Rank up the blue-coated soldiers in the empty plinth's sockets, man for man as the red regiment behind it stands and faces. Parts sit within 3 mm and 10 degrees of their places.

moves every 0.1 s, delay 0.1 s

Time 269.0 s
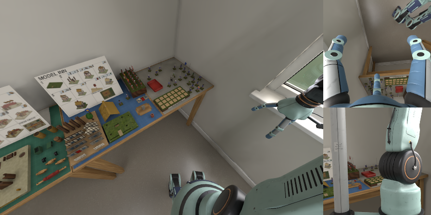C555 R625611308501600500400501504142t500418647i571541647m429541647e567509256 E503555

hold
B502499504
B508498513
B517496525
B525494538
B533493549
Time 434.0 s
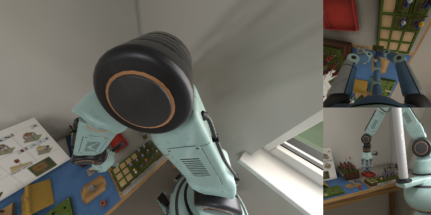C546 R433648291491599513526515405007t500489647i509505647m489506646e494519278 E459546

R500516499
R500507500
hold
hold
R502503499498502501500
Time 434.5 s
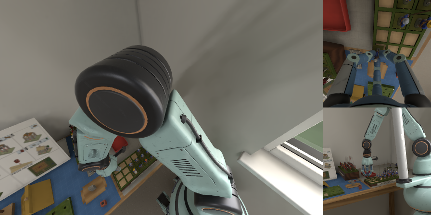C546 R433656289491599513527515405007t500489647i509505647m489506646e488523278 E459546

R503505498496503502500
R502506499497502501500
R501506499499501500500
R499505499
R499504499
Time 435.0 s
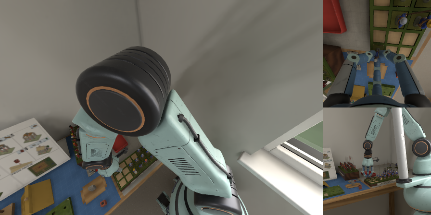C546 R434659288490599510524512404007t500489647i509505647m489506646e487523279 E459546

R499503499
R499503499
R499503500
R500503501
hold
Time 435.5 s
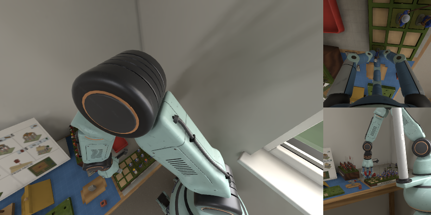C546 R434661288490599510524512404007t500489647i509505647m489506646e485524279 E459546

Rt500508496m502497498
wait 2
Rt500504499i497496498m501499500
Rt500499500i500499500m501500500
Rt500498500i502501500m498501500
Rt500496500i504502500m497502500
R500501500t500490499i511506499m490506500
Rt500488500i512507500m490506501
Rt500491500i509505500m493504500
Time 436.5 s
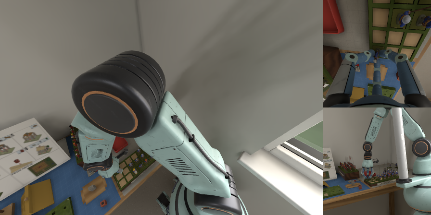C546 R434661288490599510524512404016t500484647i513508646m486508646e485525279 E459546

Rt500496500m497502500
Ri501500500
hold
R500496500
R500488500
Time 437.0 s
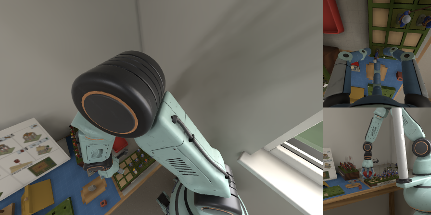C546 R434661288490599510524512404034t500475646i521512646m479512646e485525279 E459546

R501475500
R501460501500501500500
R506452508500507500500
R513451519499514499500
R521461530499523499500
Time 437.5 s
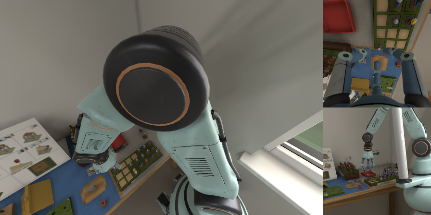C546 R436642291491599510516512402034t500475646i521512646m479512646e498517278 E459546

R527476541499531499500
R532489547498536498500
R533497549498538498500
R534500550498539499500
R535501551498539499500
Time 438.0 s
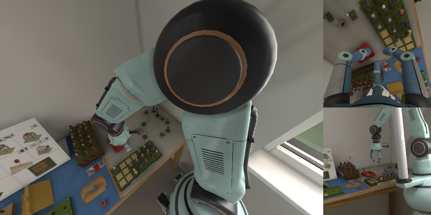C546 R452632315499600509456508411034t500475646i521512646m479512646e511512280 E459546

R534501550499538499500
R534501551499539500500
R534501551499539500500
R534501551499539500500
R534502550499538500500
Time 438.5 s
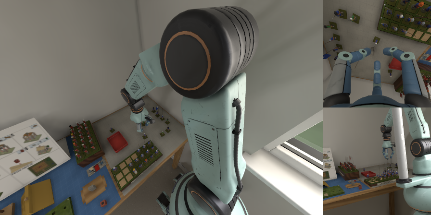C546 R471632342503600504407504463034t500475646i521512646m479512646e513514288 E459546

R535501550500538501500
R535501551500538501500
R534501550500538501500
R533504548500537501500
R531508545500534501500
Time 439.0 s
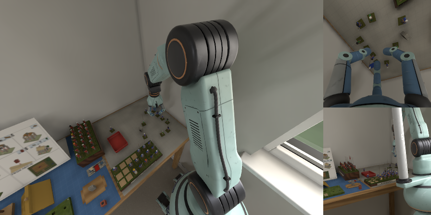C546 R490633370501600500406501534034t500475646i521512646m479512646e515519302 E459546

R525512536501527501500
R517513525501519500500
R509509513501510500500
R503504504501504500500
hold
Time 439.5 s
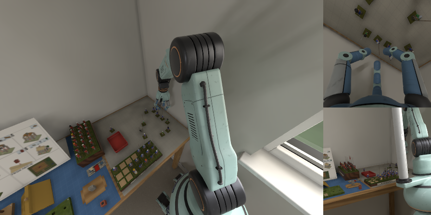C546 R500638384500600500426500567034t500475646i521512646m479512646e517526315 E459546

hold
hold
R500505501t500501500i498499500m501499500
R500510501t500505499i494497498m506497498
R500518501t500501500i499499500m501500500
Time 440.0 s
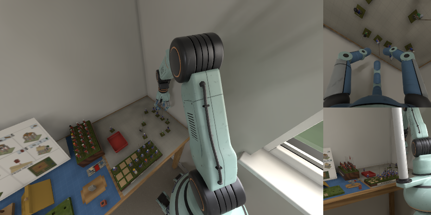C546 R500639384500600500426500567032t500476646i521512646m479512646e517526315 E459546

R500526500t500504499i495497498m505497498
R500534500t500500501i500500501m500500501
R500539500t500504499i496498499m504497499
R500537500t500500501i500500501m499500501
R500530500t500504498i495497498m504498498
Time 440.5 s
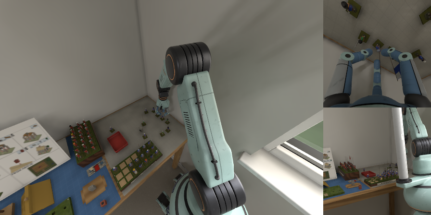C546 R500656384500600500426500567023t500480646i517509645m483510645e515533323 E459546

R500521499t500499501i502501501m498501501
R500512499
R500505500
hold
hold
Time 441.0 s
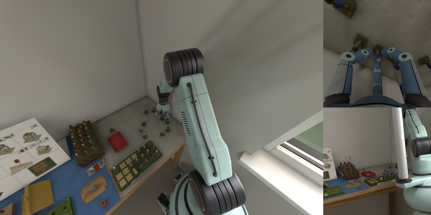C546 R500665384500600500426500567026t500479647i518510646m482510646e513538327 E459546

hold
Rt500505500i496498501m503498501
R499499500
Rt500505500i496498500m504498500
Rt500505500i494497500m505497500
Rt500505500i495497500m505497500
Rt500505500i495497500m505497500
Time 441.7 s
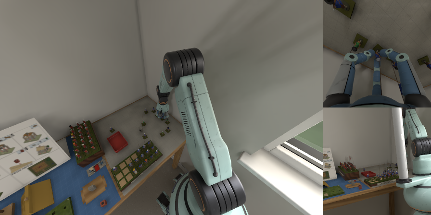C546 R499664384500600500426500567014t500486647i513508647m486508647e513538327 E459546

Rt500505500i494497500m505497500
Rt500500499i499499499m506497500
Rt500502499i496498498m503499499
Rt500505497i492495495m507497495
Rt500507497i489494494m507497494
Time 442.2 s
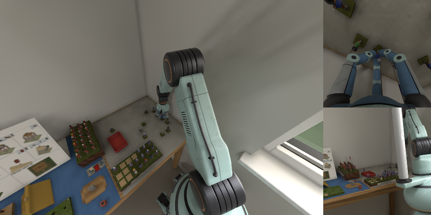C546 R499664384500600500426500567007t500489646i511506648m490505647e513538327 E459546

Rt500505498i491495495m506498496
R500498500
R500495500
R500492500
R500491500
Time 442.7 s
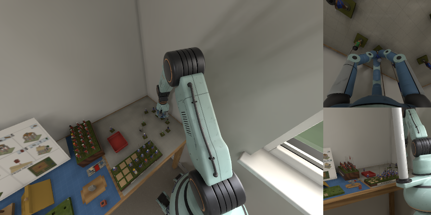C546 R499662384500600500426500567005t500491646i510506647m490504646e514537326 E459546

R500494500
hold
hold
R500493500
R500483499500501500500m506500497
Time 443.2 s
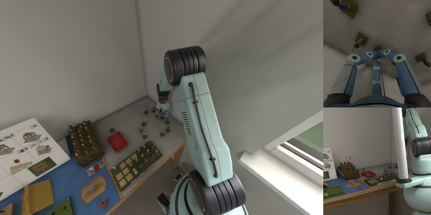C546 R499661384500600500426500567005t500491646i510506647m490504646e514536325 E459546

R497468495500503500500
R492456488500506500500
R484451475500511500500
R477454462499517501500i490494494m508499497
R472467453499521501500t500505498i489494494m509498497
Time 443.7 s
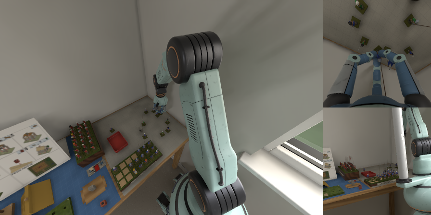C546 R493638374499600501438499579005t500491646i510506647m490505646e516522308 E459546

R469480449499524501500
R468491448498524501500m509498496
R467498447499524501500
R467501447499525502500
R468501447499525502500
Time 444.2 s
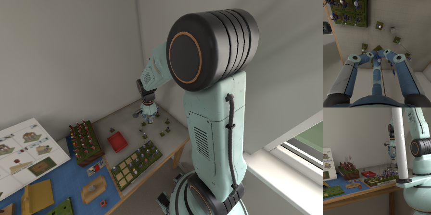C546 R475632346497600501479498598005t500491646i510506647m491505646e516514290 E459546

R468501447499525501500
R467501447500524501500
R468501448500524502500
R468502448500525502500
R469508450500523502500
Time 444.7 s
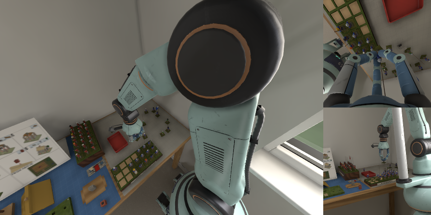C546 R458632317496600504526498597005t500491646i510505647m491505646e515511281 E459546

R471516454500521502500
R478527465499516501500
R485536477499511501500
R493539488
R498535496t500504498i488495494m509499496
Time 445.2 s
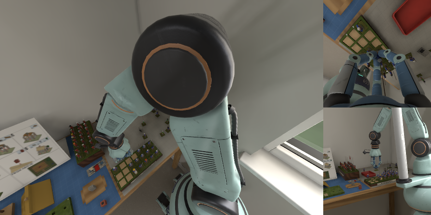C546 R448645300495600505549498587005t500491646i510505647m491505646e505515281 E459546

R500525500
R500516500
hold
R500502500500501500500
hold
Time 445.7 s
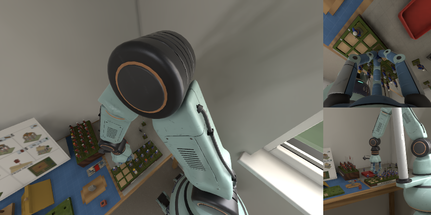C546 R448655300495600505550499587005t500491646i510506647m491505646e496519284 E459546

hold
R500502500
R500505500
R500506500
R500505500
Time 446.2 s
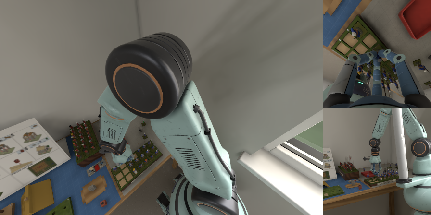C546 R448657300495600504550499586005t500491646i510506647m491505646e495520285 E459546

R501505500
R502504500
R502504500
R501503500
R500503500
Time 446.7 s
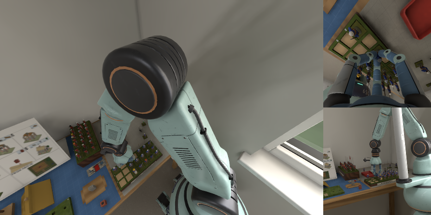C546 R448660300495600505550499586005t500491646i510506647m491505646e493521286 E459546

R499503500
hold
Rt501503498i487495493m509499496
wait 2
Rt500501500i493498497m505499498
Rt500500501i500500501m501500500
Rt500498500i502501500m498501500
Rt500496500i504502500m496503500
Rt500489500i508505499m491506500
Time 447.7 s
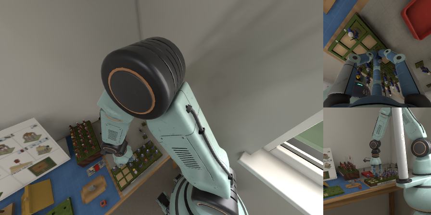C546 R448660300495600505550499586007t500491646i511506648m489505647e492522286 E459546

Ri508505499m491506500
Ri505503499m495504500
Rt500497500
hold
hold
R500495500m500499500
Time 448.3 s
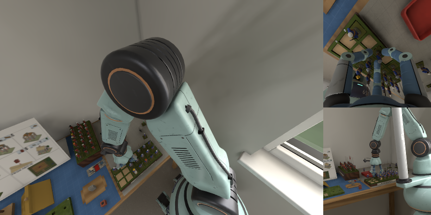C546 R448660300495600505550499586027t500479646i519510646m481511646e492522286 E459546

R500487500
R500474500
R501458500
R501449500
R500447500500500500500
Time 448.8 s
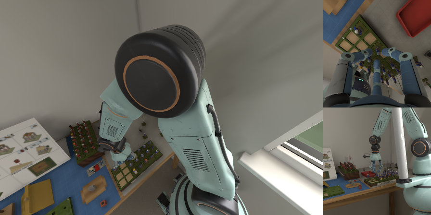C546 R448646300494600505550499586026t500479646i519510646m481510646e506514281 E459546

R500456505500501500500
R502473513500502500500
R503486528499505499500
R506495544499508499500
R508500556499509499500
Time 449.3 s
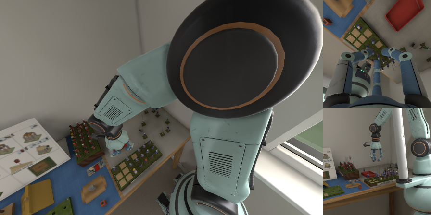C546 R449629307494600504554499584026t500479646i519510646m481510646e514511279 E459546

R510501562499510499500
R510500566500511499500
R510500567500511499500
R510501565500511499500
R511501566500511499500
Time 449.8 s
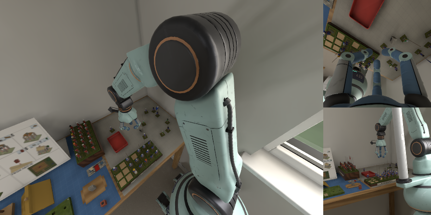C546 R454629340497600503569500573026t500479646i519510646m481510646e509516290 E459546

R510503567500511499500
R510508567500511499500
R510518565500511499500
R510529565500511499500
R509538563500511499500
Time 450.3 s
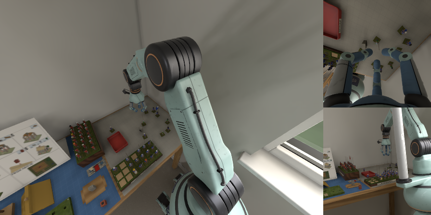C546 R460632376499600501582501557026t500479646i519510646m481510646e503529311 E459546

R508542556500510499500
R507536542500507500500
R504525525501504500500
R501514512
hold
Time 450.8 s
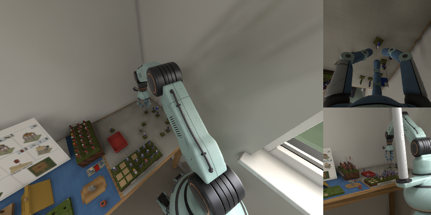C546 R464651402500600499590500543026t500479646i519510646m481510646e499552332 E459546

hold
hold
R500506499t500496500i503502500m497502500
R500513499
R500523499m498502500
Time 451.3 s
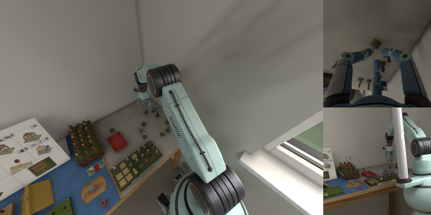C546 R464653403500600500590500543029t500477646i520511646m480511646e499553333 E459546

R500529500
R500525500
R500516500
R500507500
hold
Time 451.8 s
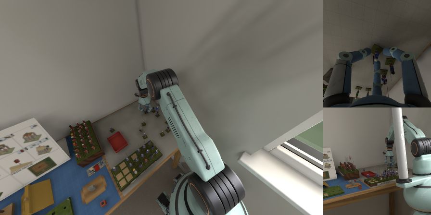C546 R464664403500600500590500543033t500475646i522512646m479512646e498558335 E459546

hold
R500500500
Rt500505500i496498500m504498500
hold
Rm504498500
Rt500505500i496498500m504497500
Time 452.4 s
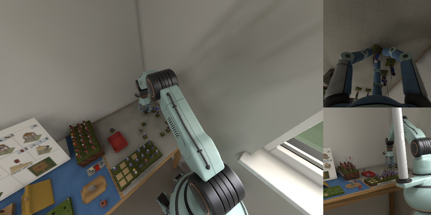C546 R464665403500600500590500543026t500479646i519511646m482511646e497558335 E459546

Rt500504500i496498500m504497500
Rt500504500i496498500m504497500
Rt500505500i496498500m504498500
Ri496498500m504498500
Rt500505500i496498500m504498500
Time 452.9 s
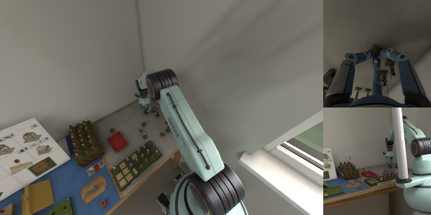C546 R464665403500600500590500543014t500486646i514508647m487507647e497558335 E459546

Rt500505500i496497500m504497500
Rt500499500i496497500m501500500
Rt500502499i497498498m503498498
Rt500505496i493496495m508495495
Rt500508496i493496495m509495495
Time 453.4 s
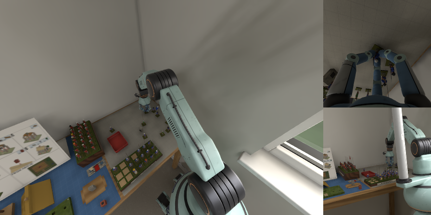C546 R464665403500600500590500543009t500487647i510506647m490506647e497558335 E459546

hold
R500498500i496496497m506495496
R500495500m506494496
R500492500
R500491500
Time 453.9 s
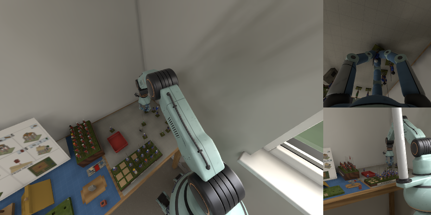C546 R464663403500600500590500543006t500488646i509506645m491506646e498557335 E459546

R500494500
hold
Ri497495498
hold
R500498500
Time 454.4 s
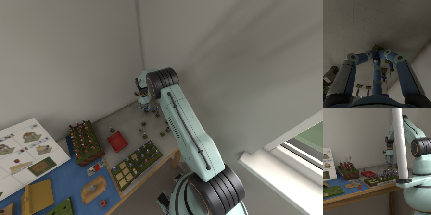C546 R464662403500600500590500543006t500488646i509506645m491506646e498556335 E459546

R500492500m505493497
R500483499
R499468493500497500500
R497454484500492500500
R493446469499485500500
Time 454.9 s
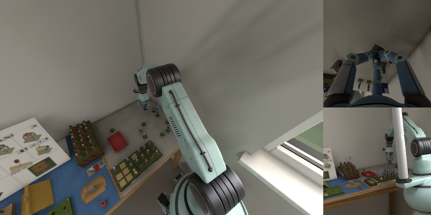C546 R464651400500600500589500547006t500488646i509506645m491505646e499552332 E459546

R489446455499478500500
R487454445499473500500
R487464439498470500500
R486479437498469500500i498495498
R486491438498469500500
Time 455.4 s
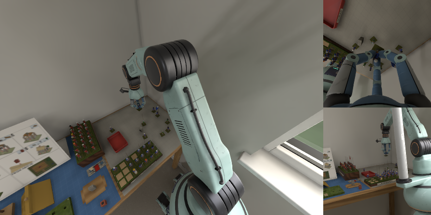C546 R457626370500600500553500585006t500488646i509506645m491505646e503526307 E459546

R486498438498469500500
R486500437498469500500
R486501438498469499500
R486501438498469499500
R486500437498469500500
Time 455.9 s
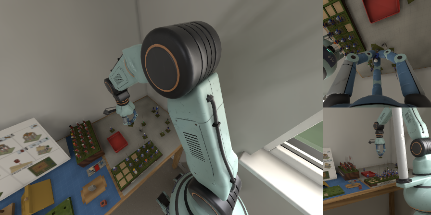C546 R450626339501600499504501600006t500488646i509505645m491505646e506518293 E459546

R486501437498469500500t500508496i499496499m504493496
R486504438498469499500
R486508440498470499500
R487518447498473499500
R490528458499479500500
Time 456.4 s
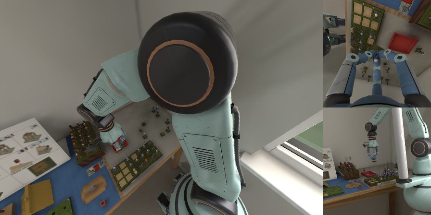C546 R443628306504600498448503586007t500488646i510505646m491505646e507514282 E459546

R494539473499487500500
R497546486499493500500
R498545495
R499539499
R500527500
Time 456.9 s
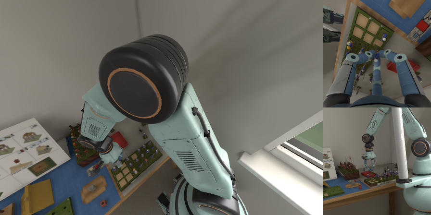C546 R441650295505600498434505575007t500488646i510505646m491505646e494520283 E459546

R501516500
hold
R500501500
hold
hold
R500503500498500500500
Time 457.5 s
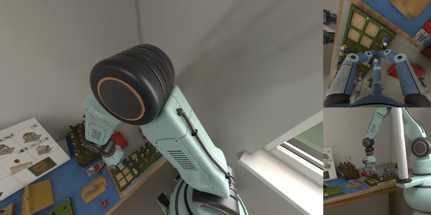C546 R441656296505600498434504575007t500488646i510505646m491505646e488524285 E459546

R499505500497501501500
R499506501
R500506500499501500500
R501505500
R501504501
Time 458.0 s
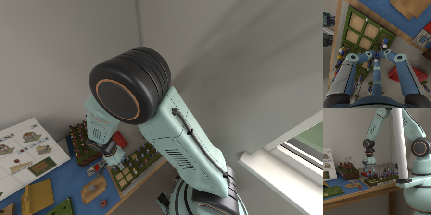C546 R441659296504600495435506576007t500488646i510505646m491505646e487526286 E459546

R501504501
R500503501
R500503500
R500503500
hold
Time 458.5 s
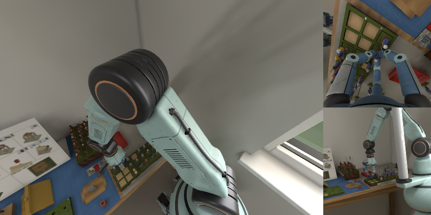C546 R441661296504600495435506576006t500488646i510505646m491505646e486526287 E459546

hold
Rt500507497i498497499m503495498
Rt500502499i499499500m501498500
Rt500499500i501501500m499501500
Rt500497500i503502500m497502500
Rt500495500i505502500m496502500
Rt500492500i508504500m492505500
Rt500494500i506503500
hold
